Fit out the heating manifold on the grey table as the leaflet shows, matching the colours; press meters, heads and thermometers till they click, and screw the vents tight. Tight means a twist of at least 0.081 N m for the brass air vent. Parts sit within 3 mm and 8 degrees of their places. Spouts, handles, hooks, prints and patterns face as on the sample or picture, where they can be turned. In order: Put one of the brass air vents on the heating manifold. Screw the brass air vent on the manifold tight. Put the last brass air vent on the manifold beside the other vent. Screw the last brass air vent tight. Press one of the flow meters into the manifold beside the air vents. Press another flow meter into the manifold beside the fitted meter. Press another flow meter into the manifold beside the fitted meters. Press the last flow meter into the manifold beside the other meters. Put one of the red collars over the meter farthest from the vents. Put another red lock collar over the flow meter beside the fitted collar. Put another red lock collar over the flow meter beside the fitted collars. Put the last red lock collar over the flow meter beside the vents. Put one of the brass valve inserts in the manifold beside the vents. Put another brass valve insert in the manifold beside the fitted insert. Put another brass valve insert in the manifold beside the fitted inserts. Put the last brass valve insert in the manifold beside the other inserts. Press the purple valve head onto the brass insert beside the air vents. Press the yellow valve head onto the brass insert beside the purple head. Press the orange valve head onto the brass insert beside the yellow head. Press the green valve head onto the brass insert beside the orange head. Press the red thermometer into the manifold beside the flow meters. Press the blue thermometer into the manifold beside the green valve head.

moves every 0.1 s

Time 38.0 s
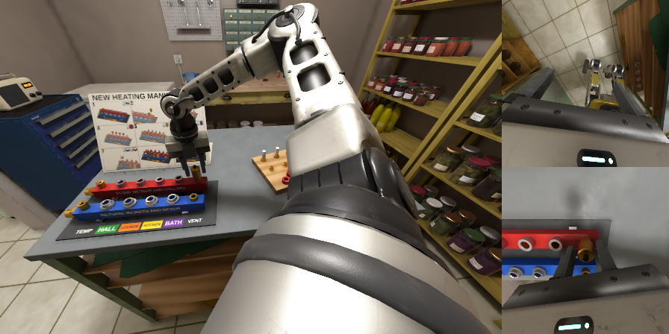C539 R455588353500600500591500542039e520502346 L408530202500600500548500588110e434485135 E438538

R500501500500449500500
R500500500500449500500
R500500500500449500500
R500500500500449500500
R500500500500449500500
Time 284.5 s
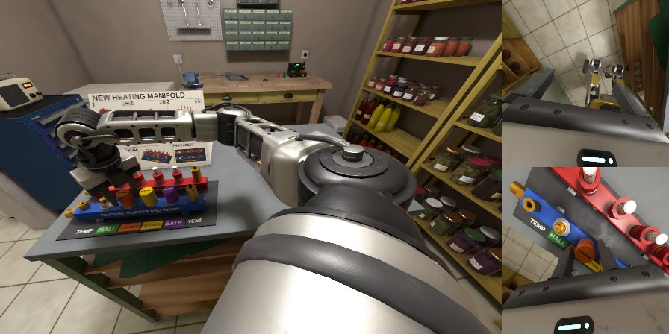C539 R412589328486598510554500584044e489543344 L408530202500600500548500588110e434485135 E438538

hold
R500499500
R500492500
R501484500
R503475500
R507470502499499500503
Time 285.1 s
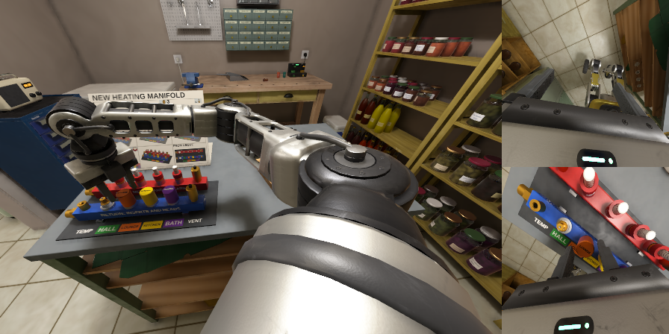C539 R413582328486599509554500584044e489540344 L408530202500600500548500588110e434485135 E438538

R520477506499499499500
R535487510499499499500
R546496513499498499500
R551501515499498498500
R552504515499498498500
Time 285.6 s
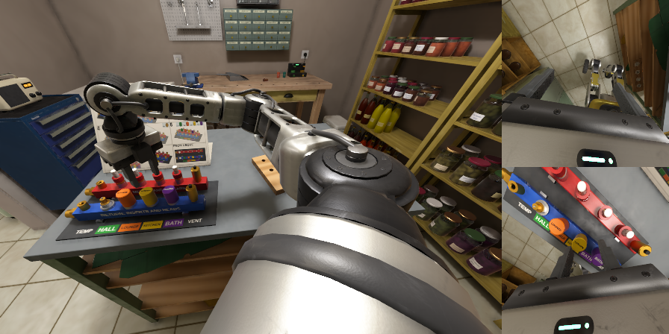C539 R432575333487599507552500586047e506538350 L408530201500600500548500588110e434485135 E438538

R552504515499497498500
R553504515499497498500
R553504515499498498500
R553504515499498498500
R552503515499497498500
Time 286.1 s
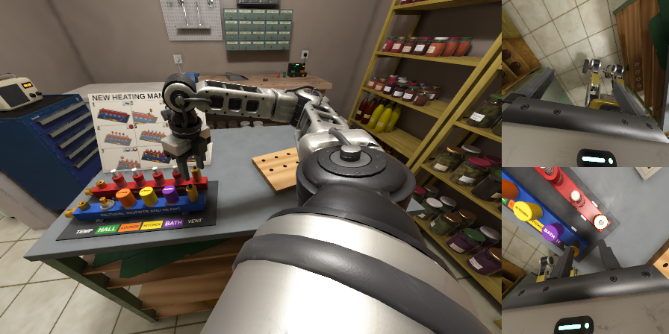C539 R461577341489599505548500588047e537536351 L408530201500600500548500588110e434485135 E438538

R552504515
R552504515499498498500
R553503515499497498500
R553504516499497498500e548488471
R553504516500498498500
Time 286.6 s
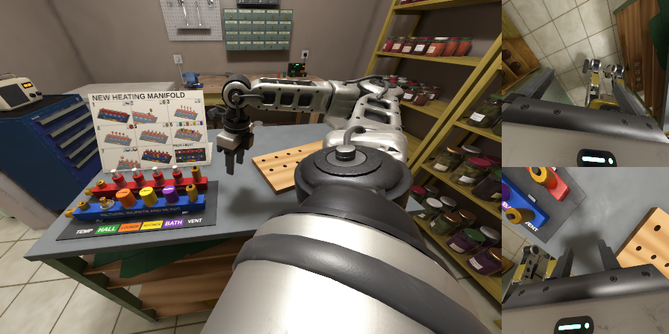C539 R490579349492600503543500590047e566528338 L408530201500600500548500588110e434485135 E438538

R552503515500498498500
R552503515499498498500
R553504515499498498500e529493466
R553504516500498498500e525496467
R553503515500497498500e519495470
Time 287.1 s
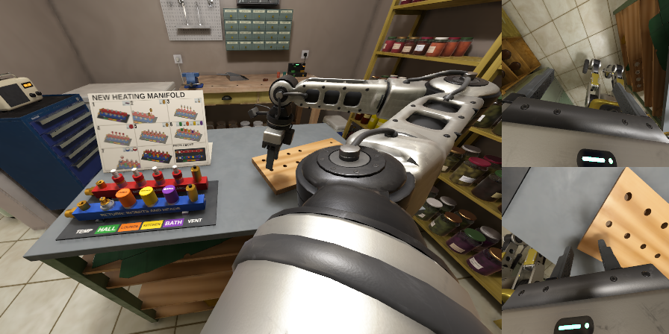C539 R519581357495600502540500592047e584524319 L408530202500600500548500588110e434485135 E438538

R552503515499497498500e517496472
R552503515499498498500e513498476
R553504516500498498500e511499478
R553504516500497498500e508498482
R550503515500497498500e505500488
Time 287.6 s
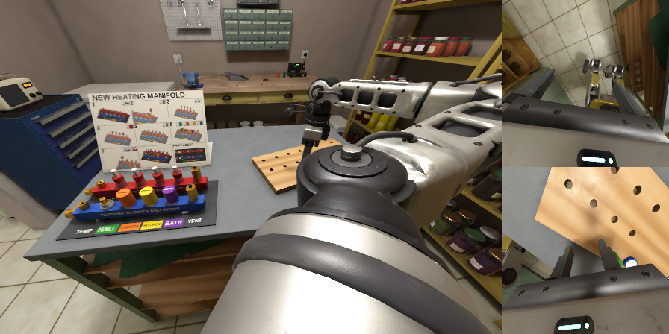C539 R548583365497600501535500593047e591522306 L408530202500600500548500588110e434485135 E438538

R547504513500498498500e504500490
R542505512500498498500e503501493
R535507510e501502498
R523508507500499499500e500503501
R512507504
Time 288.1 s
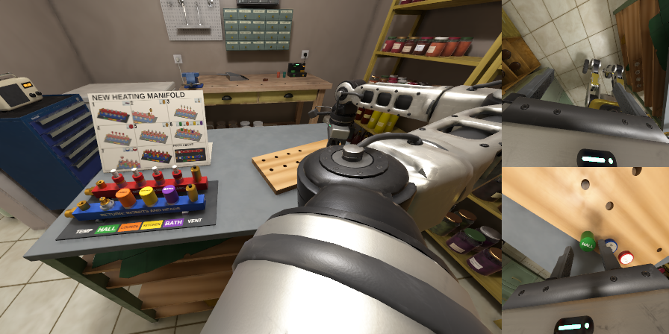C539 R569586371500600500533500595047e592523303 L408530201500600500548500588110e434485135 E438538

R504504502
R501502500500500499500
hold
hold
hold
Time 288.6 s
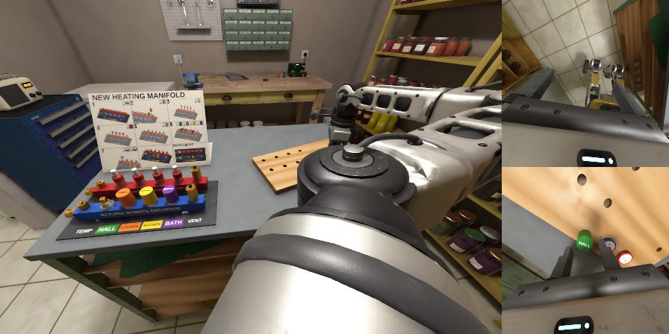C539 R570587371500600500532500595047e592524303 L408530202500600500548500588110e434485135 E438538

R499505500
R498510500
R498515500
R499518500
R500516500
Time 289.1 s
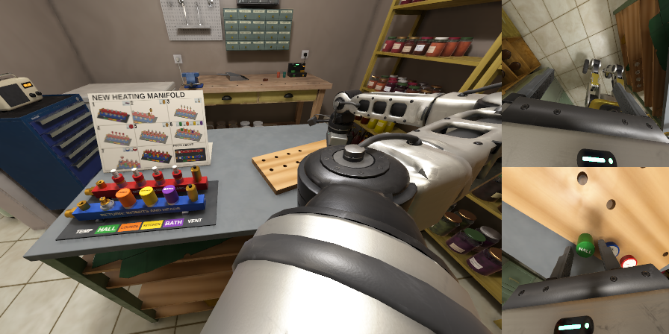C539 R569593371501600500532500595047e592525304 L408530202500600500548500588110e434485135 E438538

R500510500
R500504500
hold
hold
R500500500500500500479
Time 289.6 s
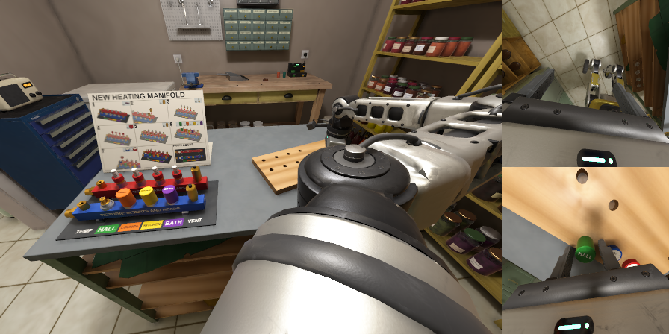C539 R569596371501600500532500595047e592525305 L408530202500600500548500588110e434485135 E438538

hold
hold
hold
R500496500
R500488500
R494479498500501500490e501497497
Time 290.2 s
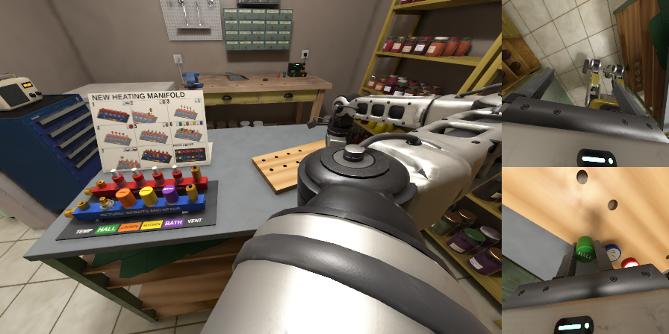C539 R569595371501600500532500595032e592525304 L408530201500600500548500588110e434485135 E438538

R482473495500502501500e500497499
R470476492500503500500
R461484489499503500500
R454491488499504500500
R450495486500505500500
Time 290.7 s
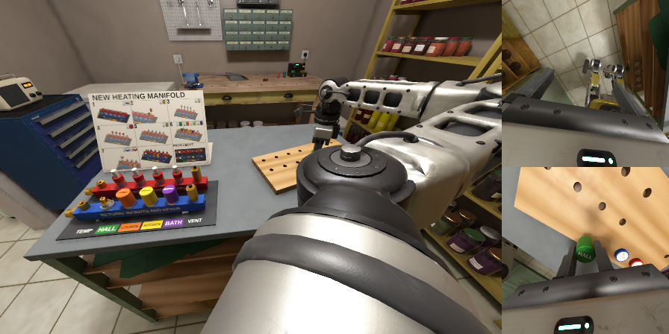C539 R552583367501600500537500593032e590522306 L408530202500600500548500588110e434485135 E438538

R448496485500505501500e492500517
R447496486500505501500e489504523
R447496486500505500500e486505527
R447496486500505500500
R448496485499505501500
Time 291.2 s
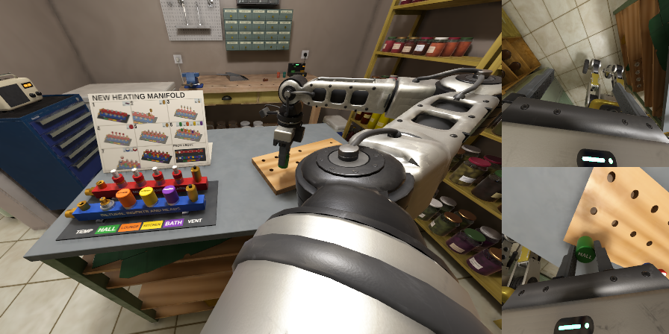C539 R526582360501600500545499589032e583523320 L408530202500600500548500588110e434485135 E438538

R448496486499505501500
R448496486500505500500
R447496486500505500500
R447496485500505500500
R447496486500505500500
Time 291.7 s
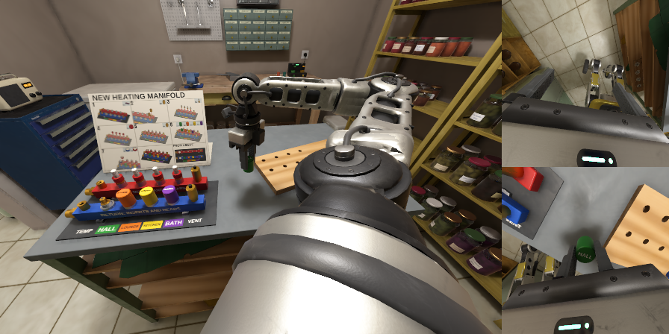C539 R494579351501600500554500584032e565528339 L408530202500600500548500588110e434485135 E438538

R448496486500505501500
R448496486500505501500
R447496486500505500500
R447496485500505500500e442512514
R447496485500505500500e444507509
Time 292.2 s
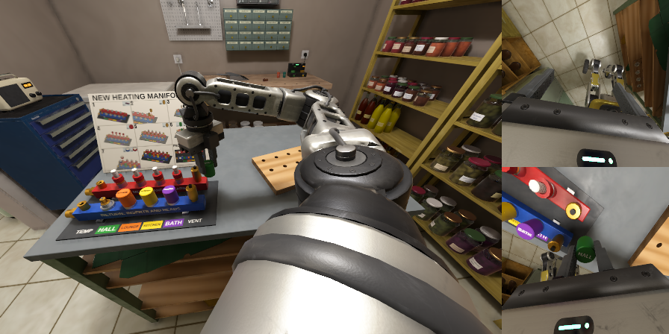C539 R466577344501600499562500579032e535537351 L408530202500600500548500588110e434485135 E438538

R448496485500505501500
R448496486501505501500
R447496486500505500500
R447496485500505500500
R447496485500505501500e451489488
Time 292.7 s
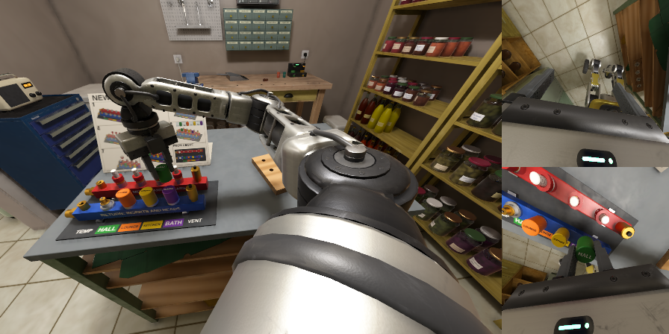C539 R437575336501600499569500572032e504539350 L408530201500600500548500588110e434485135 E438538

R448496486500505501500
R448495486501504501500
R450497486501504501500
R453500487500504501500
R458505489500504501500
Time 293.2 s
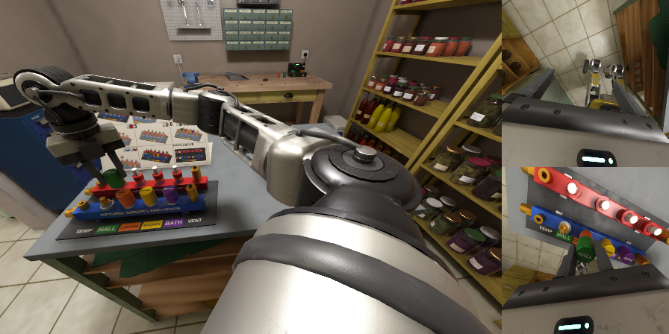C539 R409573329501600500575500566032e479533338 L408530202500600500548500588110e434485135 E438538

R465512491500503501500
R476516495500502501500
R489516498
R497511500
R500505501500500500500
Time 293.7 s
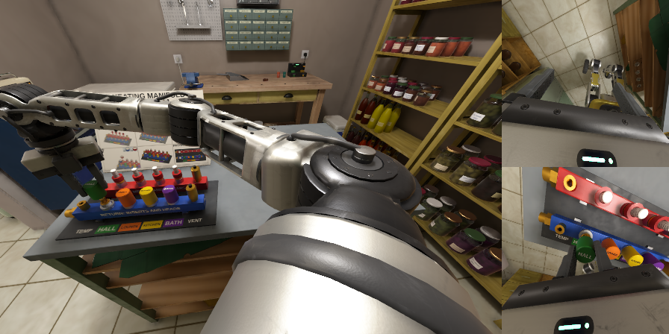C539 R398580326500600500577500563032e469535330 L408530201500600500548500588110e434485135 E438538

hold
hold
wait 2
R500501499
R501503499
R501506499
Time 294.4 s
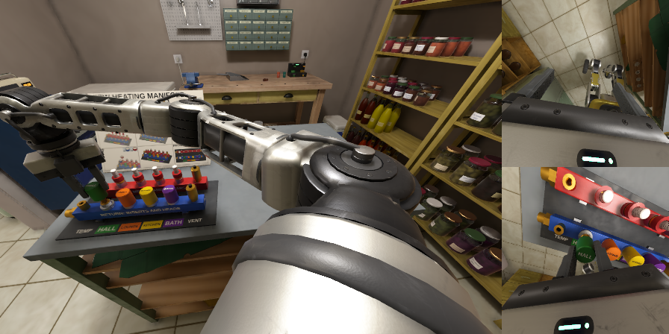C539 R398581326500600500577500563032e470535330 L408530202500600500548500588110e434485135 E438538

R500509500
R500510500
R500510500
R500510500
R500510500
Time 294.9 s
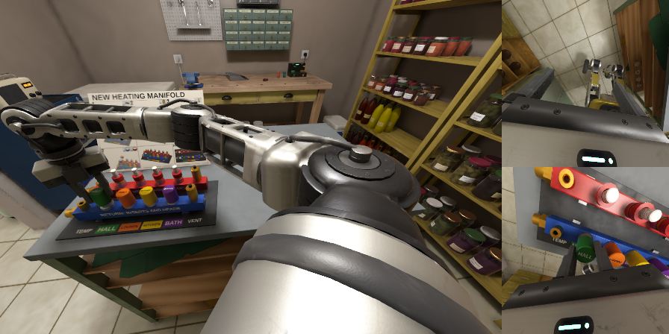C539 R398586326500600500577500563032e470538330 L408530201500600500548500588110e434485135 E438538

R500510500
R500511500
R500515500
R500517499
R501521500
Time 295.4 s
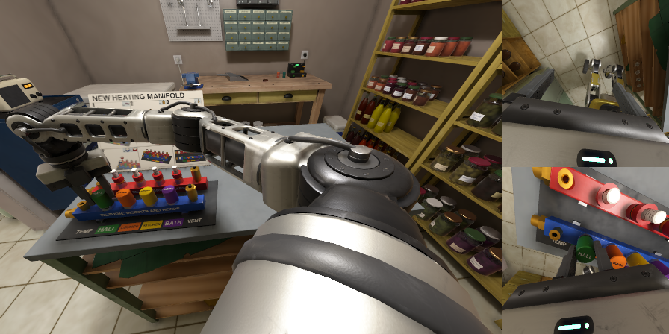C539 R398588327499600500577500563032e469539331 L408530202500600500548500588110e433485135 E438538

R501524500
R501524500
hold
hold
R500515500
R500510500
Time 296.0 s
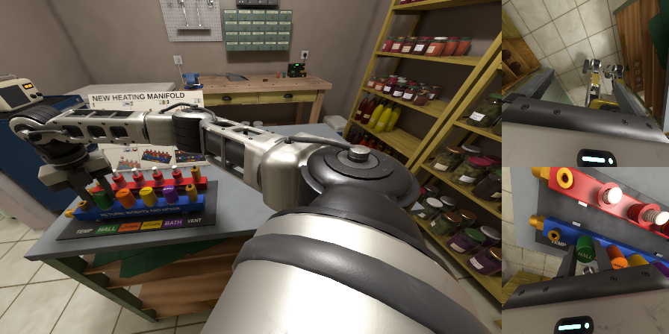C539 R398589327499600500577501563032e470540331 L408530202500600500548500588110e433485135 E438538

R500504500
R500499500
R500498500
hold
hold
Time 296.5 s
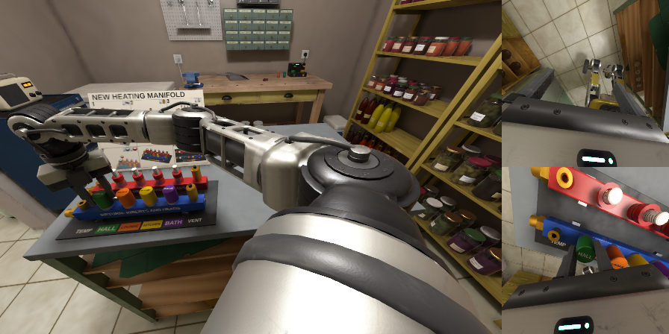C539 R398588326500600500577500563032e470539331 L408530201500600500548500588110e434485135 E438538

R500505500
R500512500
R500519500
R500525500
R500527500
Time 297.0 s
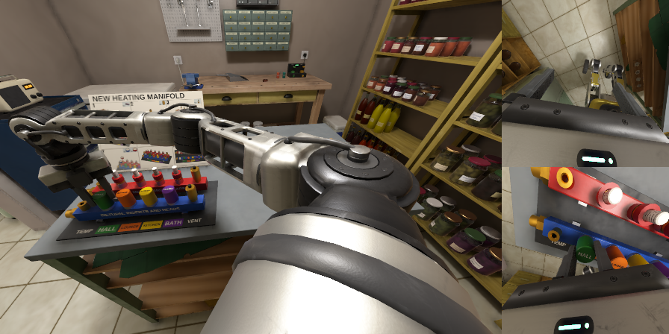C539 R397589327499600500577500563032e469540331 L408530202500600500548500588110e433485135 E438538

R500526500
R500520500
R500513500
R500506500
R500500500
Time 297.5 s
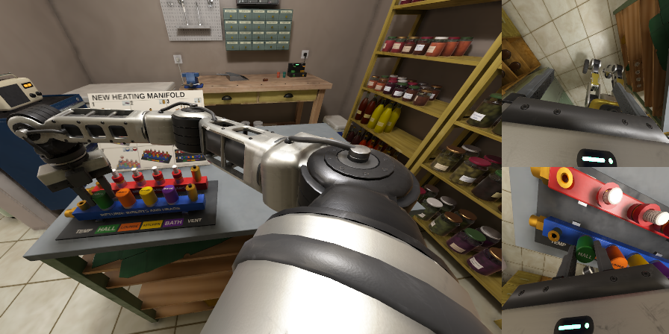C539 R398588326500600500577500563032e470539331 L408530201500600500548500588110e434485135 E438538

R500498500
hold
hold
R500499500
R500499500500500500512
hold
